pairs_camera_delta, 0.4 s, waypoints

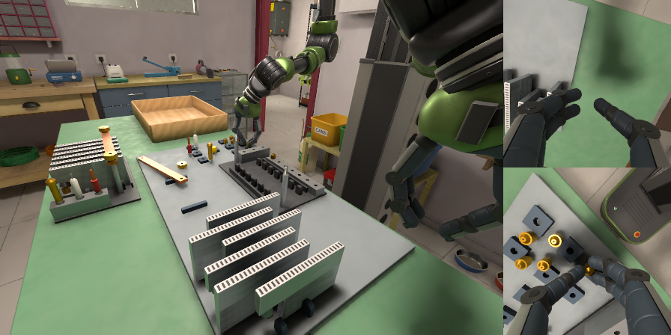R -15 -95 824, -2 88 47, 99 8 -10, 5, tips 0 -11 145, 12 10 147, -12 12 147. L 201 57 260, -2 88 47, 66 36 -65, 16, tips 0 17 145, 12 -16 146, -12 -16 146. Base. Camera 348, 2 -88 -47

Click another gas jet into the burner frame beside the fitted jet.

R: position x=+4 y=-19 z=-17 grip=-5 thumb thumb_x=+0 thumb_y=+8 thumb_z=-3 index index_x=+0 index_y=-7 index_z=-3 middle middle_x=+0 middle_y=-7 middle_z=-3 | L: position x=+0 y=+0 z=+0 grip=+1 thumb thumb_x=+0 thumb_y=+0 thumb_z=+0 index index_x=+0 index_y=+0 index_z=+0 middle middle_x=+0 middle_y=+0 middle_z=+0 | base forward=+0 left=+0 turn_left=+0.0
